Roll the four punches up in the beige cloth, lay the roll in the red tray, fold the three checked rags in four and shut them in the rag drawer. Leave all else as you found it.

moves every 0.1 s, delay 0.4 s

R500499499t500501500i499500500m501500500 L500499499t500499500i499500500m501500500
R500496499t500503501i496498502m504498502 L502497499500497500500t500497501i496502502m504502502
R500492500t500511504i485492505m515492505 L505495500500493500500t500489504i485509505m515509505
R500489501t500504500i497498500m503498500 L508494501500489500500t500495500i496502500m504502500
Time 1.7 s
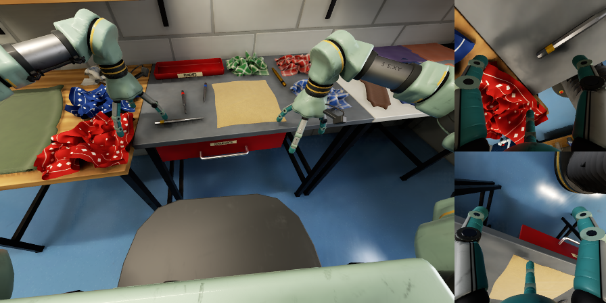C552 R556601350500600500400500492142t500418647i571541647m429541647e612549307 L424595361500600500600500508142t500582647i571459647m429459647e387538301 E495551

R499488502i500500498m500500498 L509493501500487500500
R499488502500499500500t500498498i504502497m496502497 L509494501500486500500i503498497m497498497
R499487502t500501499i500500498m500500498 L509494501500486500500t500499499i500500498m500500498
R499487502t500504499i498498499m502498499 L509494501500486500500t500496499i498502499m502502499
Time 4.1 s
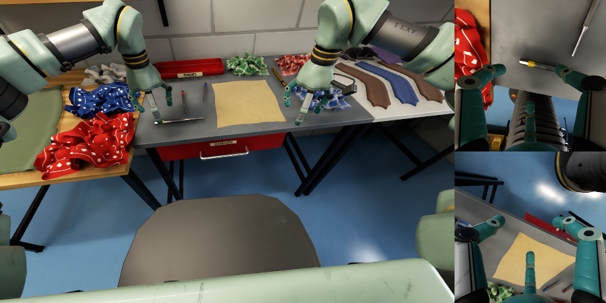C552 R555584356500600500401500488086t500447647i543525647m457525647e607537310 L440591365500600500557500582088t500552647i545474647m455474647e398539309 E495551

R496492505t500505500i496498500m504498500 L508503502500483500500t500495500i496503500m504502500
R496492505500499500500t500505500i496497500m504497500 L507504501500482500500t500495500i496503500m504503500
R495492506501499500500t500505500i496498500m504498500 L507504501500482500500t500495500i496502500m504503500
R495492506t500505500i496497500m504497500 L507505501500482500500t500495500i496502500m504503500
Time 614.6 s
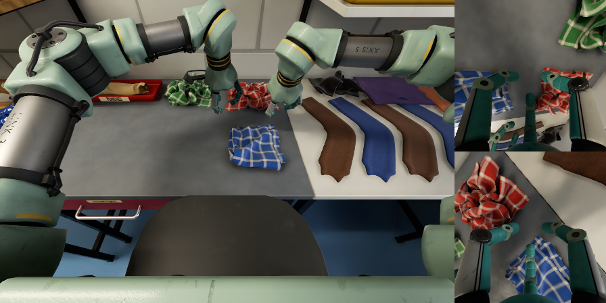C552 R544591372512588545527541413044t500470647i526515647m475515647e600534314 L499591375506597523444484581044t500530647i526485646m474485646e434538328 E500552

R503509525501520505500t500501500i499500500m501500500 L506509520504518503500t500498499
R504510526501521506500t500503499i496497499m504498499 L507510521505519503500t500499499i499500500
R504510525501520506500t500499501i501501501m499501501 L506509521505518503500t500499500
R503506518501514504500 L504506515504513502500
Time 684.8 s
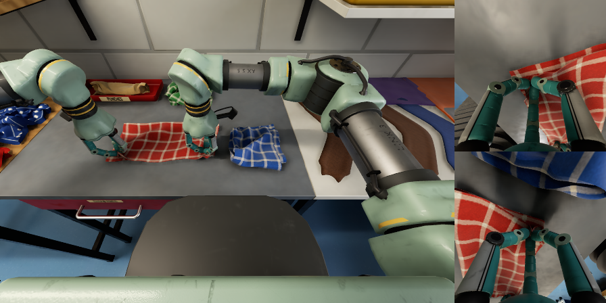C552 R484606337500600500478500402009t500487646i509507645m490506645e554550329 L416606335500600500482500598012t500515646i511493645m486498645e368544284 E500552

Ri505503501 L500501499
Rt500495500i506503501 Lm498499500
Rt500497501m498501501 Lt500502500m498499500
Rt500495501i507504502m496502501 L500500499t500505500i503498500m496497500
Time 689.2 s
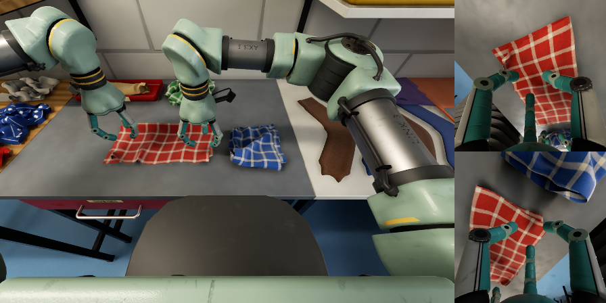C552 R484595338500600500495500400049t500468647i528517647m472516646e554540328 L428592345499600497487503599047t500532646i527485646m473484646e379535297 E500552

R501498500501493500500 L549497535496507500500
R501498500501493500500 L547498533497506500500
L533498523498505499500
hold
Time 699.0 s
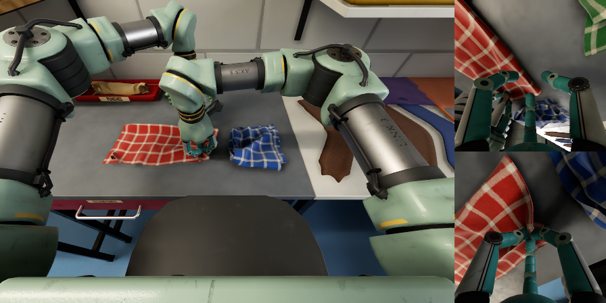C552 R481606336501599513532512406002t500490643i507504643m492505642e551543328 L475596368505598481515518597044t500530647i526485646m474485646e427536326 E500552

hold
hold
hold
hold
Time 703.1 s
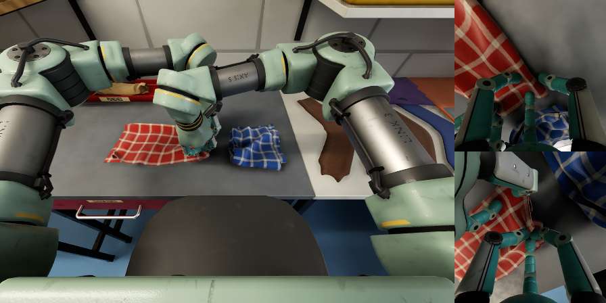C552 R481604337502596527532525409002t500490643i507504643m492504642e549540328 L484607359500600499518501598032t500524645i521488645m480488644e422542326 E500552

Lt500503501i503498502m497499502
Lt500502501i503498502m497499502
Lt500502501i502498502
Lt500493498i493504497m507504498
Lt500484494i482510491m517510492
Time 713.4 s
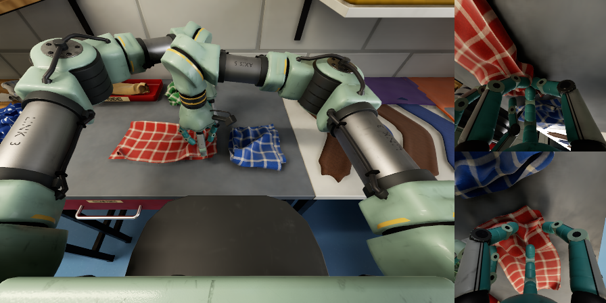C552 R483600337500600500422500437046t500469647i527516647m473515646e552550329 L483603360504594467515532593002t500509643i508496642m493496641e434542328 E500552

R501498499500512500500
R501498499500511500500
R501499499500510500500
R501499500500510500500
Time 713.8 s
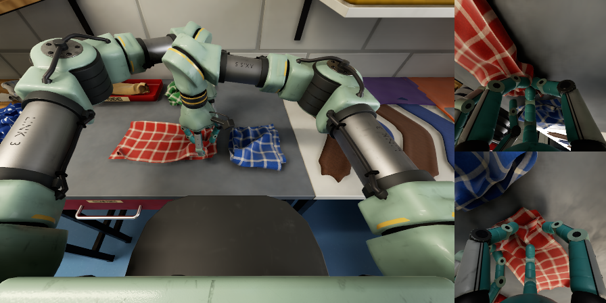C552 R483600338500600500413500452046t500469647i527516647m473515646e552551329 L483603360504594467515532593002t500509643i508496642m493496641e433542328 E500552

R501499499500509500500m499500500
R501499499501508500500
R501499499501507500500
R501499499500506500500
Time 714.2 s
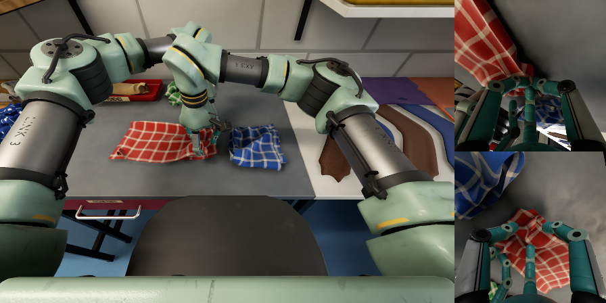C552 R483600338500600500407500463046t500469647i527516647m473515646e552552329 L483603360504594467515532593002t500509643i508496642m493496641e434542328 E500552

R501499499500506500500
R501501499500505500500
R500502499500505500500
R500504499500504500500
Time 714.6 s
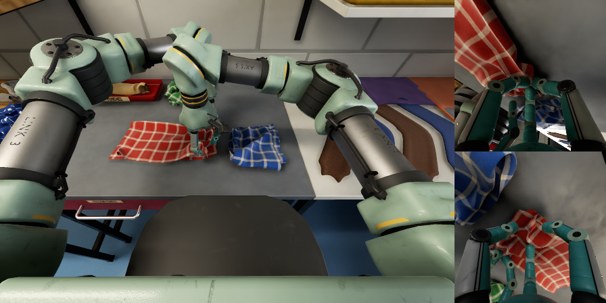C552 R483600338500600500404500472046t500469647i527516647m473515647e552552329 L483603360504594467515532593002t500509643i508496642m493496641e434542328 E500552

R500505499500504500500
R501507499500503500500
R501508499500503501500
R501508499
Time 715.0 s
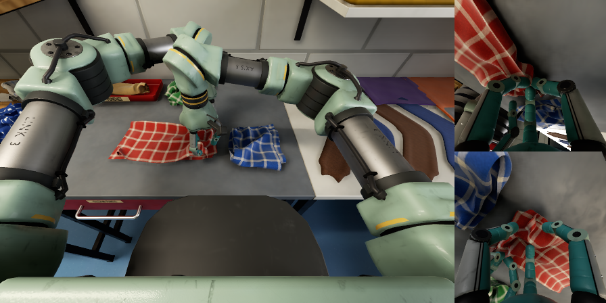C552 R483601338500600500403500477046t500469647i527516647m473515647e552553329 L483603360504594467515532593002t500509643i508496642m493496641e433542328 E500552

R501508499500502500500
hold
hold
hold
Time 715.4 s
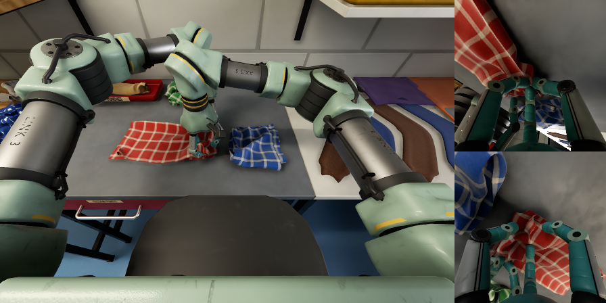C552 R483604338500600500402500481046t500469647i527516647m473515647e552556329 L483603360504594467515532593002t500509643i508496642m493496641e434542328 E500552

R500499499
hold
hold
hold
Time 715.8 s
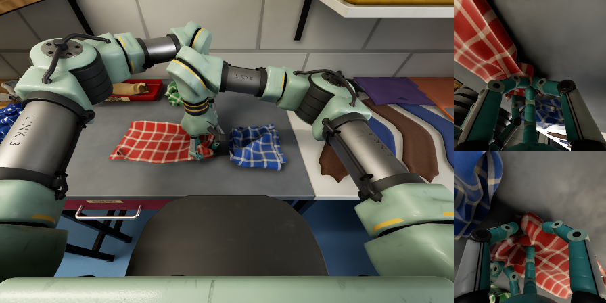C552 R483606338500600500402500482046t500469647i527516647m473515647e552557329 L483603360504594467515532593002t500509643i508496642m493496641e433542328 E500552

R501500499
R501502499
R501504499
R500504499
R500504499m500501500
Ri501500501
Rt500499500i501501501
Rt500502500i499500501m502500501
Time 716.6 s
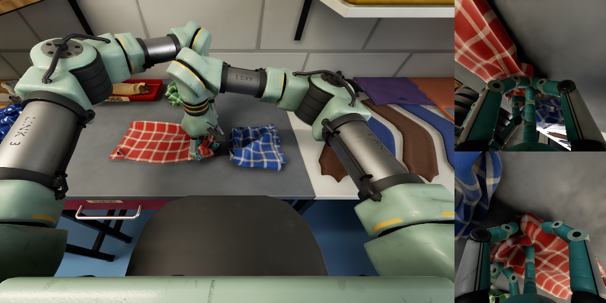C552 R483606338500600500402500482046t500469647i527516646m473515646e552557329 L483603360504594467515532593002t500509643i508496642m493496641e434541328 E500552

R501503499t500506498i494497498m507497498
Rt500513496i486492495m515492495
Rt500516494i480489491m520489491
R501502499t500514495i483490492m517491492
R501501499t500508498i490494497m510495497
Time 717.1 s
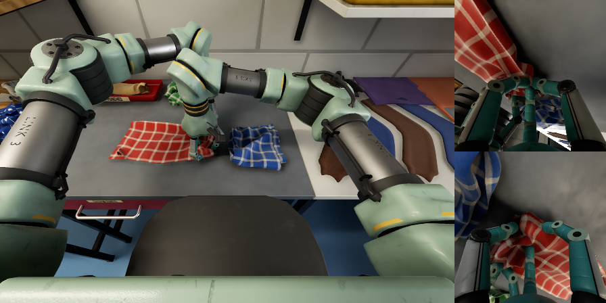C552 R483606338500600500402500482043t500471646i526515646m474514646e552558329 L483603360504594467515532593002t500509643i508496642m493496641e434542328 E500552

R501501499t500501501i499500502m501500502 L500498499500500500500
R501502499t500498503i503502504m498503504 L500498499
Ri504502503m497503503
R500503499t500497503i504502503m497503503
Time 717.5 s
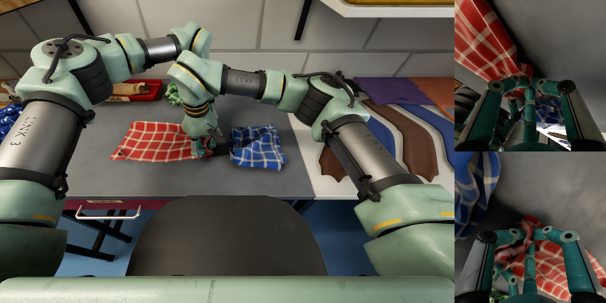C552 R483607338500600500402500482008t500486641i509505639m490504639e552558329 L484603360504594467515532593002t500509643i508495642m493496641e434542328 E500552

Rm496503503
Rt500496503i505503504
Rm496503503
Rt500494503i506503504m495503503
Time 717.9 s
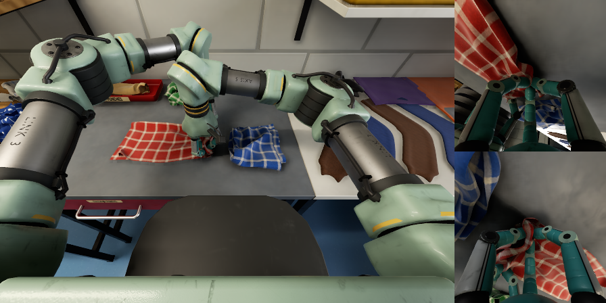C552 R483607338500600500402500482011t500486643i511506643m488506643e552558329 L483603360504594467515532593002t500509643i508496642m493496641e434542328 E500552

R501503499t500491503i508505504m493505503
Rt500489503i510506504m491506503
Ri511506504m491506503
Rt500490502i511507503m491505503
Rt500491502i512507503m491505503
R501503498t500491503i512507504m491505503
Rt500497502i507504503m495503502
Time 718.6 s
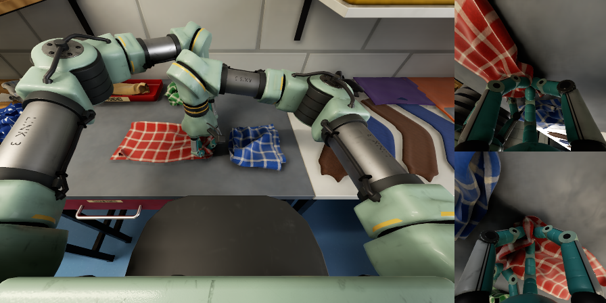C552 R483607338500600500402500482019t500481645i514508644m484509644e552558329 L483603360504594467515532593002t500509643i508496642m493496641e434542328 E500552

Rt500503500i496498500m505497499
Rt500513495i485491493m516490492
R501503499t500521490i476486486m525485485
Rt500519490i478487485m523487485
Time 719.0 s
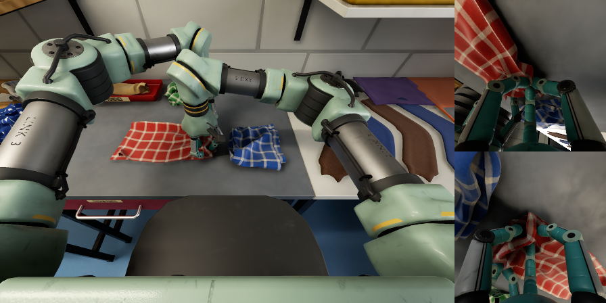C552 R483607338500600500402500482030t500475646i519511645m480512645e552558329 L483603360504594467515532593002t500509643i508496642m493496641e434542328 E500552

R500500499t500511495i486492492m515493492
R500501498t500509497i489493494m511495495
R500502498t500507498i491495496m509496497
Rt500505498i493496497m507498498
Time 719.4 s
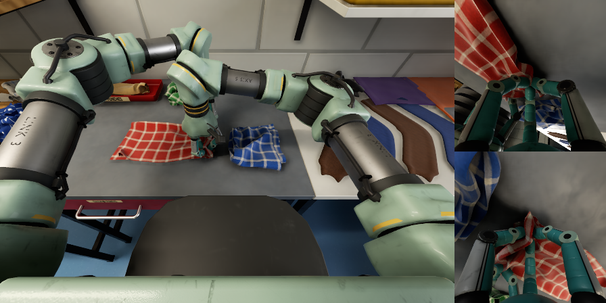C552 R483608338500600500402500482006t500486642i508505640m491503640e552558329 L483603360504594467516533593002t500509643i508495642m493496641e434542328 E500552

Rt500502500i497498499m504500500
Ri497498499
R500503498t500504499i494496497m507498498
Rt500507498i491495496m509496496
Rt500514493i483490489m517492489
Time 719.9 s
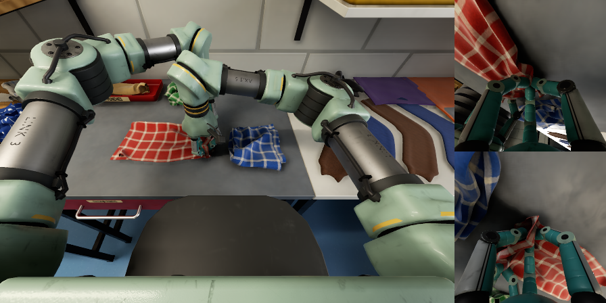C552 R483607338500600500402500482006t500486643i509505642m491503641e552558329 L483603360504594467515532593002t500509643i508495642m493496641e433542328 E500552

Rt500517491i479488485m521490485
Rt500520488i476486480m525487481
Rt500520488i476486480m526487481
Rt500520488i476486480
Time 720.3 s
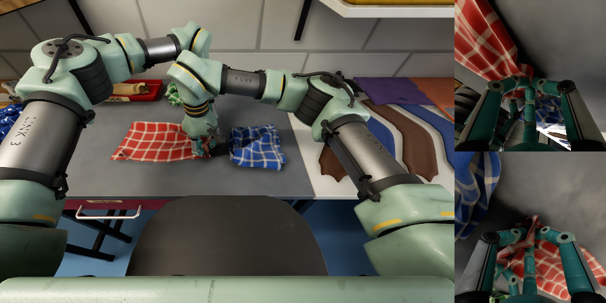C552 R483607338500600500402500482006t500487643i508505643m491503642e552558329 L483603360504594467515532593002t500509643i508495642m493496641e434542328 E500552

hold
R501503498
hold
hold
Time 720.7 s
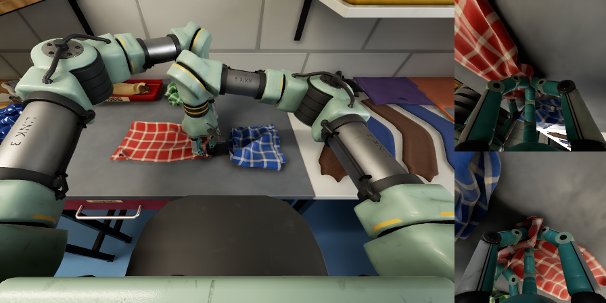C552 R483607338500600500402500482004t500488643i508504642m491503642e552558329 L483603360504594467515532593002t500509643i508495642m493496641e434542328 E500552

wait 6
R499495498502500500500 L499494499
R498488498504500500500 L498490499
R497482497505500500500t500520487 L498487498i474515480
R497479496506500500500t500521487m526488481 L498486498501500500500
R497480496506500500500 L498485498
R498481497506500500500 L497485498m524514481
R498481498506500500500 L497486498501500501500t500480487
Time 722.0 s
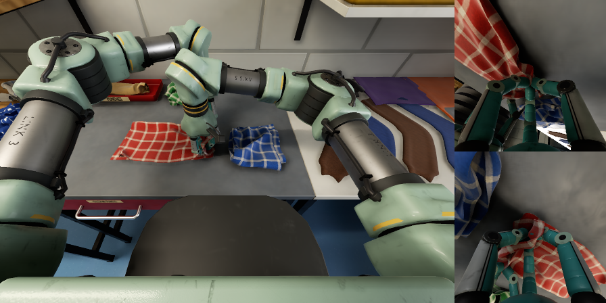C552 R483605338500600503402501482003t500488643i507503642m491502641e552556329 L483601360504594467515532593002t500509643i508495642m493496641e433540328 E500552

R497481498506500500500 L498487497i474515479
R497481498506500500500i476487481 L498486497m524514480
R497482498506500500500 L498487497501501500500
L499490498
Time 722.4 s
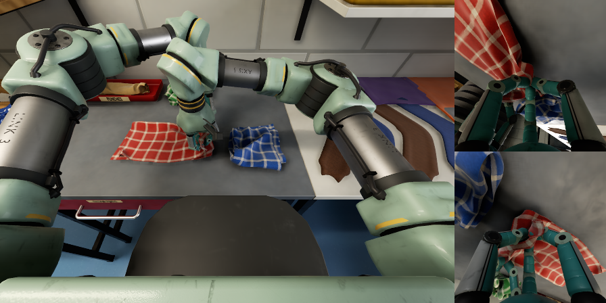C552 R482599338501599510402502482003t500488644i506503642m491502641e551551329 L482597360504595468515531594001t500510643i508496643m493497642e432537327 E500552

R500492499
R500497499501500500500
R501498499
hold
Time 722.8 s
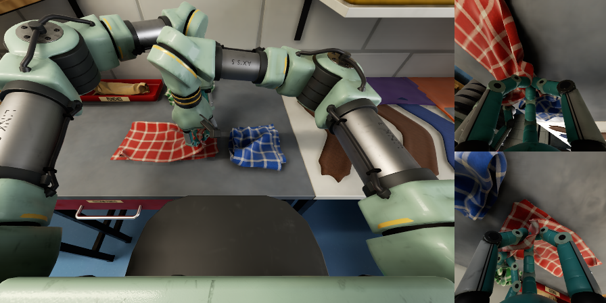C552 R481593337501599516402504482002t500488644i507503642m492501641e549546328 L481593359503595469516530594001t500510643i508496643m493497642e431535326 E500552

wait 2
R502498499 B500501500
R503498499 L503499498 B500502500
R505499499 L505499498 B500504500
R507499499 L508499499 B500506500
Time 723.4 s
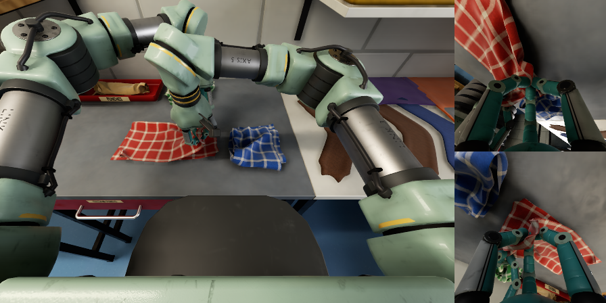C552 R481593337501598517402504482002t500488644i507503642m492501641e549545328 L481593360503595469516530594001t500510643i508496643m493497642e431534326 E500552

R509499499 L509499499 B500508500
R511499499 L511499499 B500510500
R514499499 L513499498 B500512500
R516499499 L515499498 B500513501
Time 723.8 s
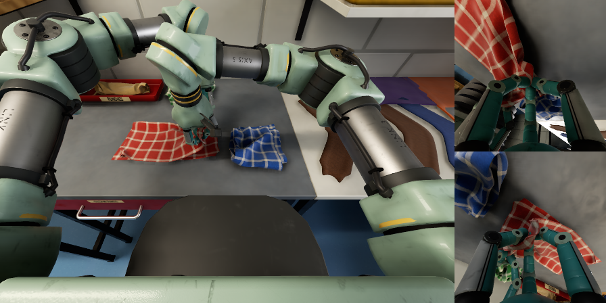C552 R481593337501598517402504483002t500488644i507503642m492501641e550545328 L482593359503595469516530594001t500510643i508496643m493497642e431534327 E500552

R517499499 L517499499 B500513501
R518499499 L518499499 B500514500
R520499499 L520499499 B500516500
R520499499 L521499498 B500516500
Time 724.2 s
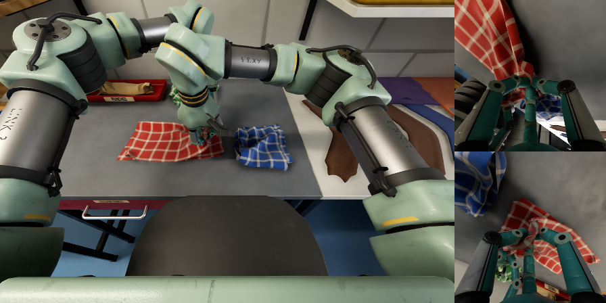C552 R478588335501598517402504481002t500488644i507503642m492501641e547541327 L478588357503595469515530594001t500510643i508496643m493497642e428530324 E500552

R520498499 L520499498 B500516500
R521498499 L521498498 B500517500
R522498499 L521498498 B500517501
R521499499 L520499498 B500516501
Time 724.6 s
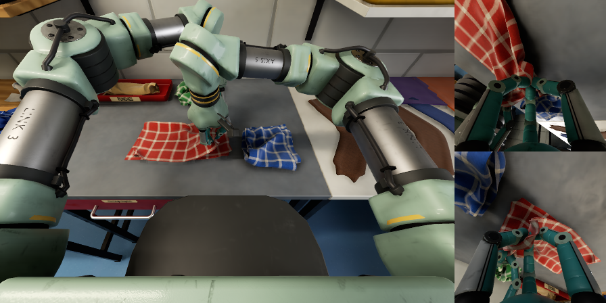C551 R487589335500598517402504481002t500488644i507503642m492501641e555542327 L487589357503595469515530594001t500510643i508496643m493497642e436531325 E500552

R520499499 L520499498 B500516500
R520499499 L520499499 B500515500
R518499499 L519499499 B500514500
R517499499 L517499499 B500513501
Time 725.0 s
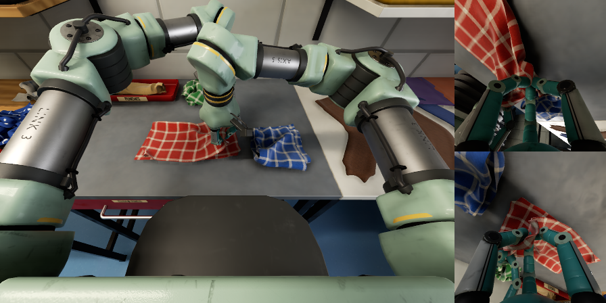C552 R494589334500598517402504481002t500488644i507503642m492501641e562542325 L494589356503595469515530594001t500510643i508496643m493497642e442532324 E500552

R516499499 L516499498 B500512500
R514499499 L513499498 B500510500
R512499499 L511499498 B500509500
R510499499 L509499498 B500507500
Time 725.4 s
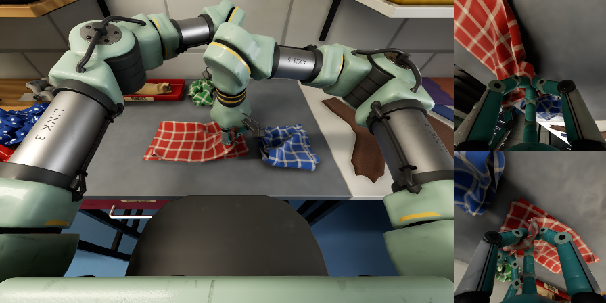C552 R505590333500598517402504481002t500488644i507503642m492501641e574543323 L506590355503595469515531594001t500510643i508496643m493497642e455533322 E500552

R507499499 L507499498 B500505500
R505499499 L505499499 B500503500
hold
hold
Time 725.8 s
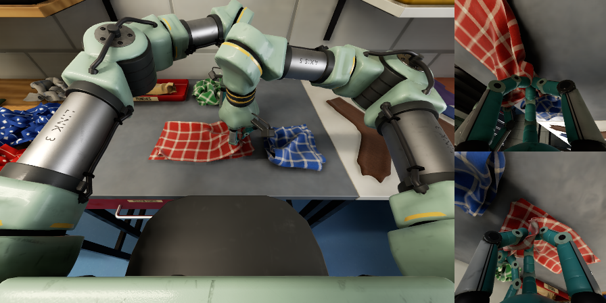C552 R508590334501598517402504482002t500488644i507503642m492501641e576543322 L508590356503595469516531594001t500510643i508496643m493497642e457533324 E500552

hold
hold
L499498498
hold
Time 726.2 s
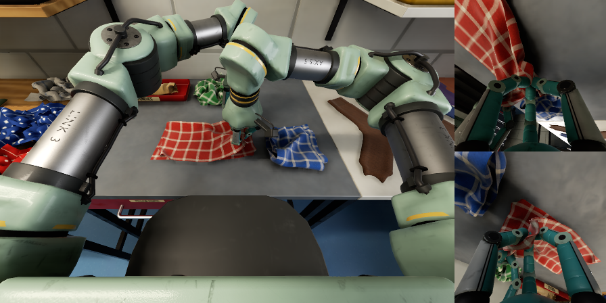C552 R510590334501598517402504482002t500488644i507503642m492501641e578543322 L510590356503595469516531594001t500510643i508496643m493497642e459534324 E500552

hold
R492493499500500499500 L492493498501498500500
R485487499501500498500 L485488499501497500500
R479482499501500497500 L479483499501495500500
R476481498501500497500 L477482499501495499500
R476481499501500497500 L477481499501495499500
R477480499 L478481499502495500500
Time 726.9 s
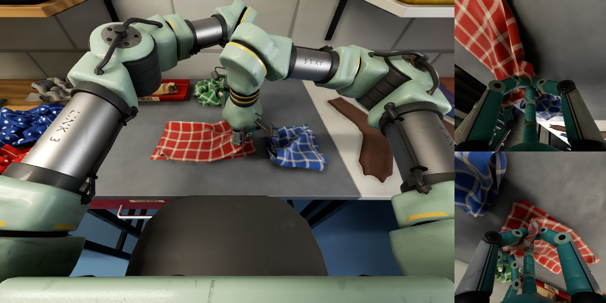C552 R509589334501599517402504482002t500488644i507503642m492501641e576542323 L509589356503595469515530594001t500510643i508496643m493497642e457532324 E500552

R477480499502500498500 L478481499501495500500
R477480499502500498500 L478481499501495500500
R477481499502500497500 L478481499501495500500
R478482499 L479482499501495500500
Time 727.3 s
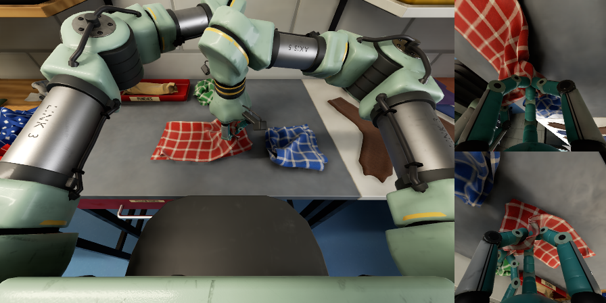C552 R501584334504598518402508482002t500488644i507503642m492501641e567536323 L502584356506595471510529595001t500510643i508496643m493497642e448529323 E500552

R484486499501500498500 L485487499
L492492499
hold
hold
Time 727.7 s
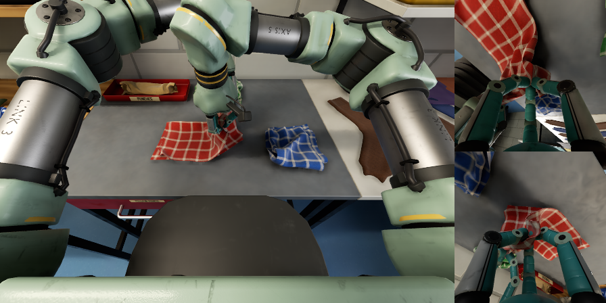C552 R494577334507598520402511483002t500488644i507503642m492501641e558529323 L495578357507596472504527596001t500510643i508496643m493497642e441525322 E500552

hold
hold
L500499498501500500500
R499500498 L499500498
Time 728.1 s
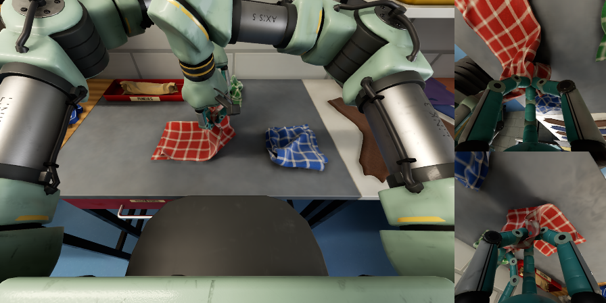C552 R491575334509598520402512483002t500488644i507503642m492501641e555528323 L493575357508596473502527596001t500510643i508496643m493497642e440524322 E500552

R493504499500500499500 L493504499500498499500
R486509499 L486508499499495497500
R481512500500500498500 L481512500499494496500
R479514499 L478513500499493496500
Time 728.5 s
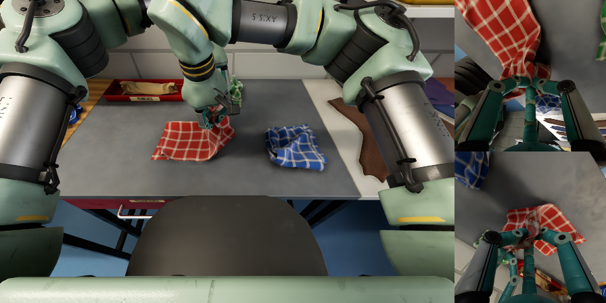C552 R491575334508598520402512483002t500488644i507503642m492501641e555528322 L492575357508596473502527596001t500510643i508496643m493497642e439524322 E500552

R478514499500500498500 L478513500499494496500
R479514499 L479514500499494496500
R479514499 L480514500499494497500
R479514500 L480514500499494497500
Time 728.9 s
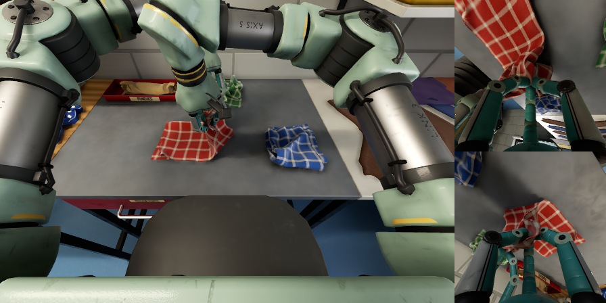C552 R486579334510597520402514483002t500488644i507503642m492501641e549529323 L487579357513595473498528596001t500510643i508496643m493497642e431527322 E500552

R479514499500500500500 L479514500499495498500
R479514500 L479514500499495498500
R480515499 L479514499499496499500
R480515500 L480514500499496499500
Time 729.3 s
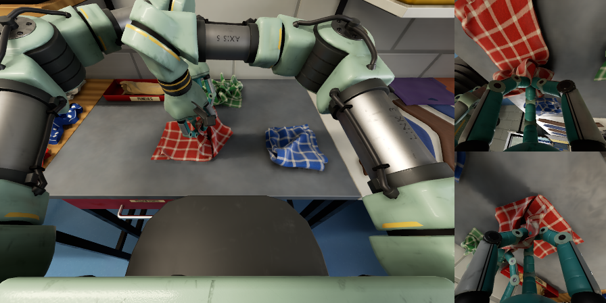C552 R479584334512597520403515483002t500488644i507503642m492501641e542532323 L481584358518594473492529595001t500510643i508496643m493497642e423532321 E500552

R480514500 L480514500
R479514499 L480514500499497500500
R479514499 L480514500499497500500
R480514499500500501500 L480514500499496500500
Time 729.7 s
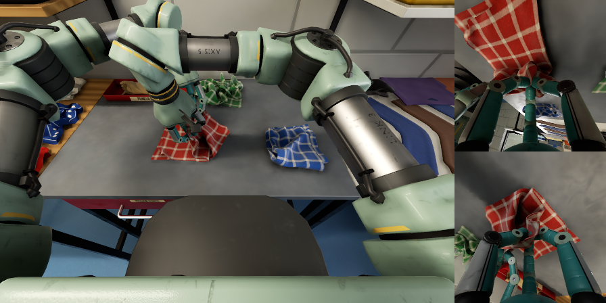C552 R472589335512597520403515483002t500488644i507503642m492501641e535536322 L474589358522594473488530595001t500510643i508496643m493497642e416535320 E500552

R480514500500500502500 L480514500
R480514500 L480514500500497500500
R480514500501500502500 L480514500500497500500
R481513500501500502500 L481513500
